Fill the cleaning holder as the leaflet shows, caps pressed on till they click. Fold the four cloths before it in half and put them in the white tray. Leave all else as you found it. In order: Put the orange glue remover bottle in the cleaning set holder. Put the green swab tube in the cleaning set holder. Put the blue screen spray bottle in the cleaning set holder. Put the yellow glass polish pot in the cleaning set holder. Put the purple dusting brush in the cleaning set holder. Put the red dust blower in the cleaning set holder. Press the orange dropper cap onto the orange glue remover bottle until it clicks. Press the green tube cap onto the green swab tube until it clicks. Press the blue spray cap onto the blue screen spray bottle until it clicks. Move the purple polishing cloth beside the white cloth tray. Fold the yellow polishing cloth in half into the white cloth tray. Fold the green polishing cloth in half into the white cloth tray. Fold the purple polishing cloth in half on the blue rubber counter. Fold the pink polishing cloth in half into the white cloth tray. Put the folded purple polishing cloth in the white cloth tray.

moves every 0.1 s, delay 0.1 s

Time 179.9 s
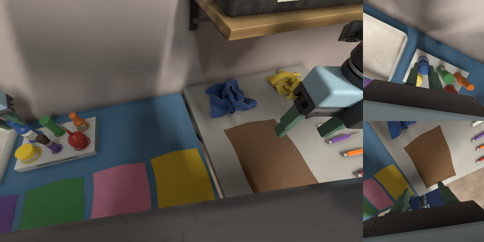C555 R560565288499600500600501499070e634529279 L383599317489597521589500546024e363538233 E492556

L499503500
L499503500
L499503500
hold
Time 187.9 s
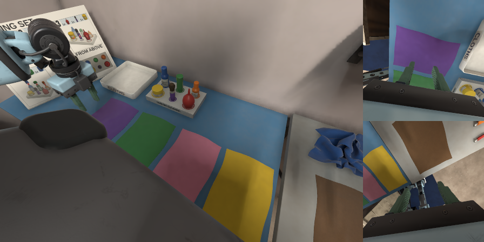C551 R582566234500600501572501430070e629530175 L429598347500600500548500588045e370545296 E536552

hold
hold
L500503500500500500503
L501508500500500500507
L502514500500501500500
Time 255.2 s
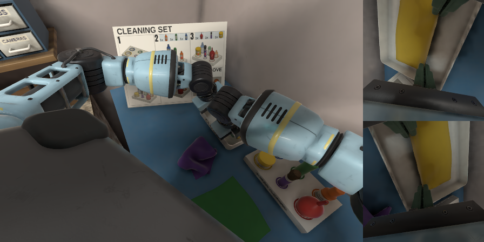C551 R553622331538591519581458540002e578555260 L540621357538591519419542460002e443561340 E536552

hold
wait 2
R500501498499500500510 L499500501500500500510
R500501498499500500508 L499500501500500500508
hold
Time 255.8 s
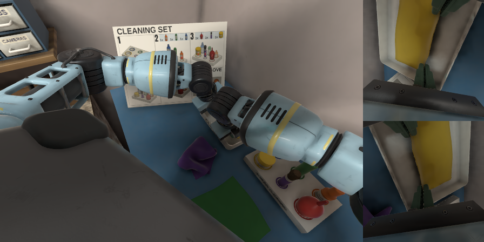C551 R553622330538591519581458540011e578555260 L540621357538591519419542460002e442561340 E536552

hold
hold
hold
R500500500500500500510 L500500500500500500510
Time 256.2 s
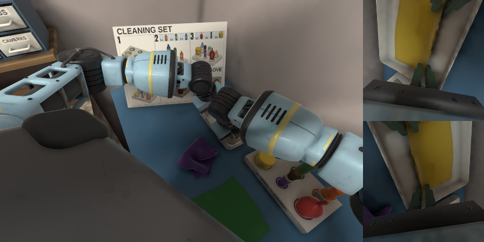C551 R553622330538591519581458541010e578555260 L540621357538591519419542460010e442561340 E536552

hold
hold
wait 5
L500500499
hold
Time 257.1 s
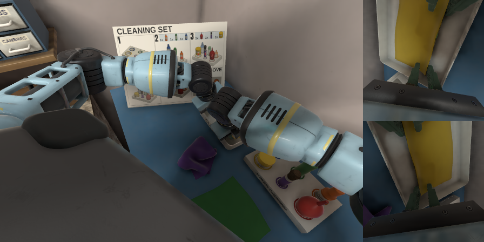C551 R553622330538591519581458541020e578555260 L540621357538591519419542460020e442561340 E536552

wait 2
R499499500 L500499500
hold
R498498499 L499498499
R498497498 L497496498
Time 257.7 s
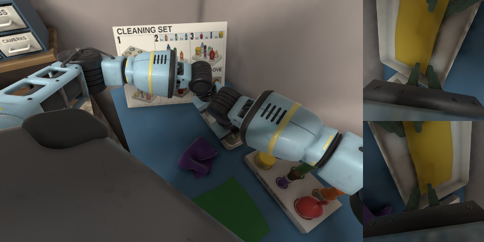C551 R552622330538591519581458541020e578555260 L540621357538591519419542460020e442561340 E536552

R497494498 L497494498
R496492498 L496492498
R495489498 L495489498
R495487498 L495487498e496490502
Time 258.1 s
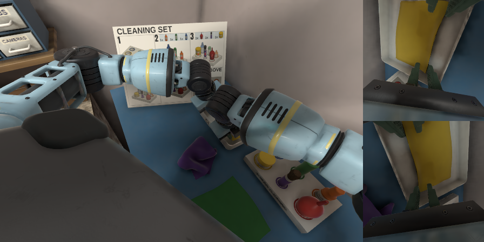C551 R551620329538591519581458541020e578554260 L538618356538591519419542460020e441560340 E536552

R495485497 L495485497499500501500
R494483497499500501500 L494483497
R493481495499500502500 L493482495499500502500
R491481492499500503507 L492481492499500503507
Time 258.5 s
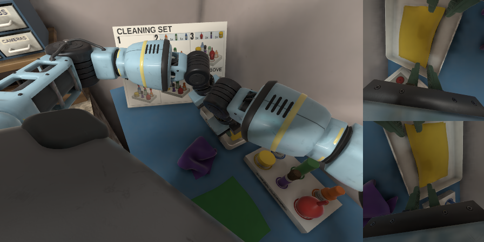C551 R549613328537591518581459541020e578551261 L536612355537591518418541460020e438556341 E536552

R492481487498500503500 L491480487498500504500
R492481484498500504504e509489497 L491481484497500504506
R492483484498500505500 L492483484497500504500
R493486486498500504500 L493486485498500504500
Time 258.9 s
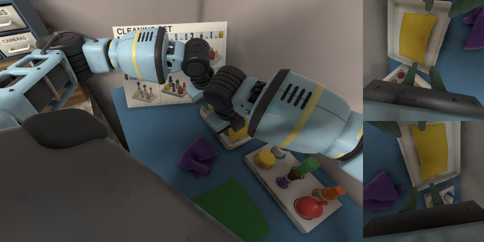C551 R545605323532593517583464542031e582547260 L532603350532593516416536459032e436552341 E536552

R495490489498500503500 L496491489499500503500
R497494493 L497495493499500502500
R499498497 L499497497
R499499500499500500503
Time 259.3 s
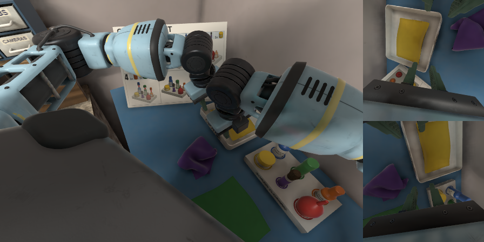C551 R543600318528595515585469543031e584545258 L530599345528595514415532458032e437549341 E536552

hold
R500500500
hold
hold
hold
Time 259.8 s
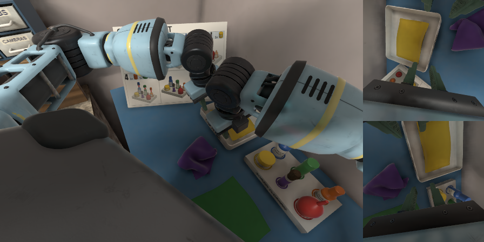C551 R542600318528595514585469543034e584545259 L529599345528595514415531458032e437549342 E536552

R499501496500500501500 L499501496500500501500
R498501491 L498501491499500502500
R496500483499501503500 L496500482498500503500
R494500475498500504500 L494500474498500503500
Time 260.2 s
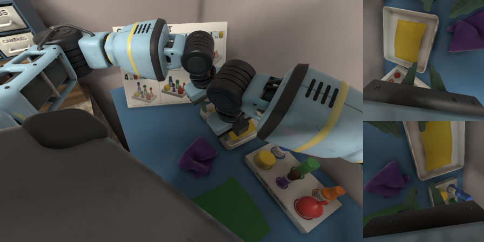C551 R542600315527595514585470543034e585545258 L529599342526596513414529457032e437549341 E536552

R493500466497500505500 L493500466498500504500
R491501460497500505500e517504489 L492501460497500506500e508497502
R491501458497500505500e517504489 L492501458497500506500e513496501
R492501458497500506500e516506488 L493501457497500506500
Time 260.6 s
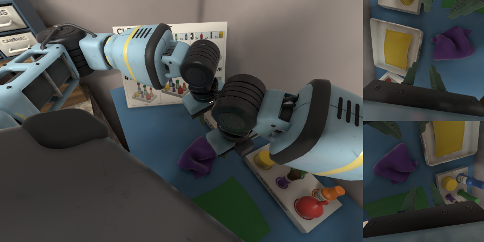C551 R538600300520598510587478544034e592547254 L525599327520598510413522457032e439549342 E536552

R493502460497500506500 L494501459497500505500
R495503460497500505500 L495502460497500505500
R496505460497500504500 L496505459497500505500
R497507460497500504500 L497508459497500505500
